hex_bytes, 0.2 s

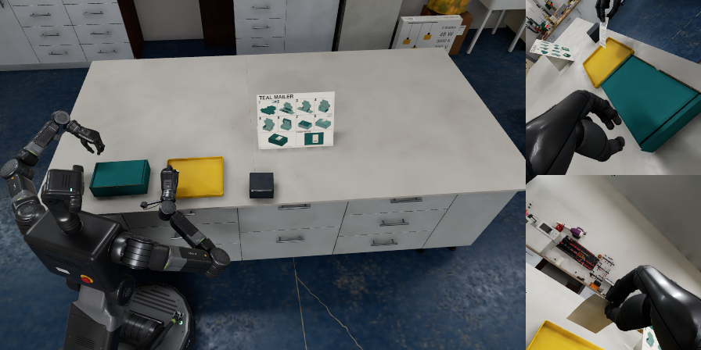R -431 1280 1106, -5 50 87, -3 -87 50, 0, tips 15 41 123, 23 52 125, 6 52 125, -10 43 56, -22 42 51. L -828 1303 1262, -1 100 0, -100 -1 8, 18, tips 15 -30 125, 24 -63 125, 6 -63 125, -10 -40 66, -22 -39 59. Base. Camera 1466, 0 76 65, 100 0 0

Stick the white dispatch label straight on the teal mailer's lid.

A5285B8A28028097FAFFA7FF810802800800800800800800800800800800800800800800800800800800D1D800800800800800800800800800800800800800800800800800800
